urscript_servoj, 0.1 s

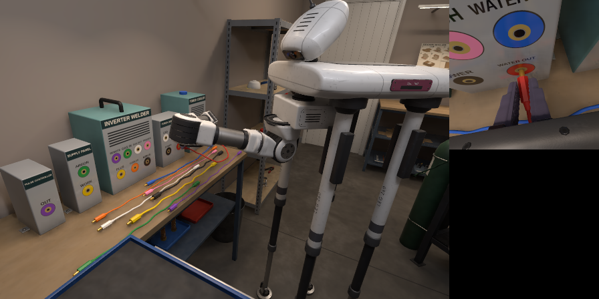R joints -14 105 93 131 124 72 -87, 580 -383 85, 52 -44 -73, -65 -76 0, 14. Torso joints 594. Base. Camera 614 780 558, -19 -90 -39, -98 19 3
servoj([-0.2383, 1.8325, 1.6188, 2.2848, 2.1681, 1.2542, -1.5269])
rq_move(221)
set_torso([0.594])
set_base([0.000, 0.000, 0.0000])

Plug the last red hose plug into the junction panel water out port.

servoj([-0.2336, 1.8298, 1.6221, 2.2691, 2.1694, 1.2463, -1.5173])
rq_move(255)
